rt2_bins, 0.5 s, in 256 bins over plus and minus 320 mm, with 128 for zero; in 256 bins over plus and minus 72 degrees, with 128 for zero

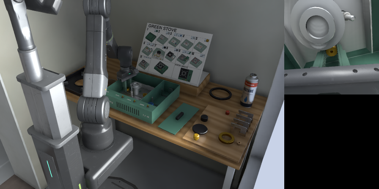R 454 105 36, 0 0 -100, -97 22 0, 23. Base. Camera -581 -654 829, 71 45 -55, 53 -85 -1

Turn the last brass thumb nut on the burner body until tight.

0 128 128 128 128 128 84 166 128 128 128
